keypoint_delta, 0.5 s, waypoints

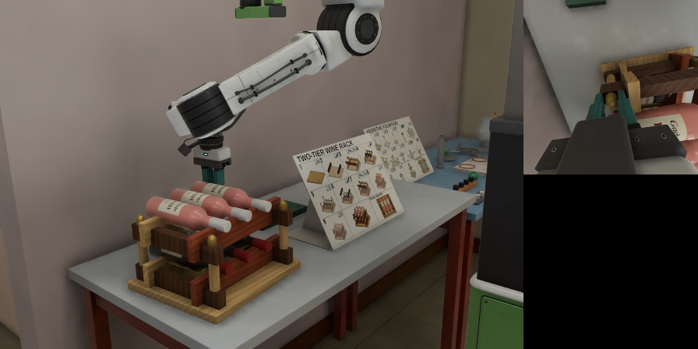R -142 441 1402, 1 100 1, 80 0 -60, 27. Base. Camera 619, -1 27 96, 100 3 0

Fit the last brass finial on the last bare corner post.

R508463495500499501500499501 B500500500
